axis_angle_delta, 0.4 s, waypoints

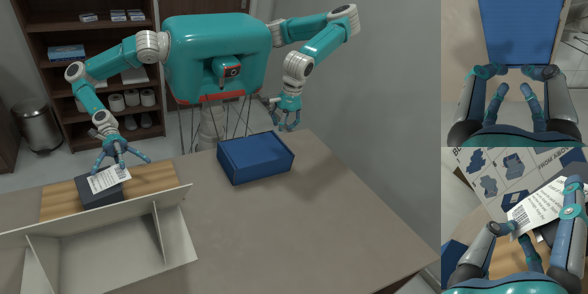R 404 -460 913, 98 12 -17, -15 -16 -98, 0, tips 0 -3 122, 84 0 118, 0 6 122, -83 0 118. L 458 76 998, -1 0 -100, -71 -70 0, 30, tips 0 22 123, 22 0 123, 0 -22 123, -22 0 123. Base. Camera 1060 -435 1531, -69 32 -65, 38 92 6

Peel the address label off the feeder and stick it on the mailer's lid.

right position: -1.4 0.6 3.5; rotation: -0.62 0.52 -0.59 0.1; thumb: 0.0 1.1 -0.7; index: -0.4 0.0 0.2; middle: 0.0 -1.8 -1.2; ring: 0.3 0.0 0.2
left position: 0.0 0.1 0.0; rotation: 0.20 -0.97 0.10 0.3; gripper: 3.0; thumb: 0.0 0.0 0.0; index: 0.0 0.0 0.1; middle: 0.0 0.0 0.1; ring: 0.0 0.0 0.1
base: 0.0 0.0 0.0
